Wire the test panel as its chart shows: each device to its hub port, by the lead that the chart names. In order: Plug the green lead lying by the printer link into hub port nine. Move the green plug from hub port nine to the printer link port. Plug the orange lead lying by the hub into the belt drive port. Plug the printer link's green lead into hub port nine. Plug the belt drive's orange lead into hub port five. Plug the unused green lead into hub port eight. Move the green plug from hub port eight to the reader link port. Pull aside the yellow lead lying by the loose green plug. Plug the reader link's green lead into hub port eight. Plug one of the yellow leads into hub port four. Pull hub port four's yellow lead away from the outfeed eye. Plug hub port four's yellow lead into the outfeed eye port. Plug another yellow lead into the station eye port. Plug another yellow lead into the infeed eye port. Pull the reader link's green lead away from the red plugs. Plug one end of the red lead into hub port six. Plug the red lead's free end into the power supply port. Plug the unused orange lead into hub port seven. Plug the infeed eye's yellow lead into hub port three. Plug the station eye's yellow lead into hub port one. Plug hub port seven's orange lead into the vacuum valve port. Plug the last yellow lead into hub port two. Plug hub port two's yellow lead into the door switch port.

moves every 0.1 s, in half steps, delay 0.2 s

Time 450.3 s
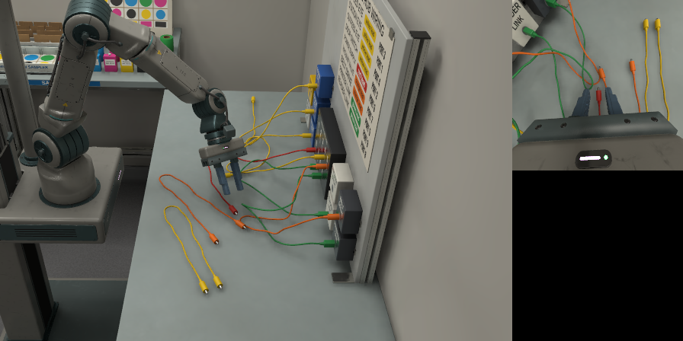C536 R494724535530582451415500447028e412617547

R500510500
R500504500e504504490
Re503502491
hold
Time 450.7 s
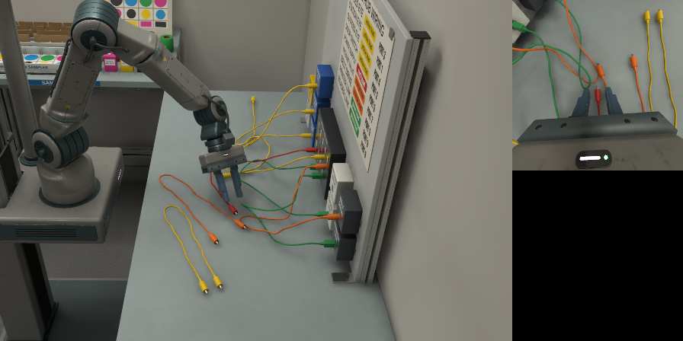C536 R494728535529582451414500449028e416619545

hold
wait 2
R500514500
R501526501499502499500
R503534500
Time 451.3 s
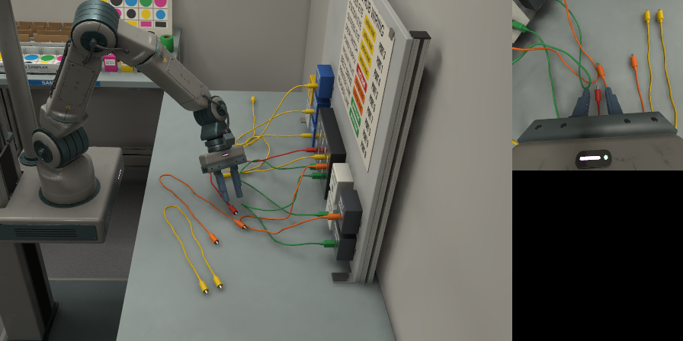C536 R494728535529582451414500449028e417619544

R503532500497500497500
R500528500
R499522501
R499514501
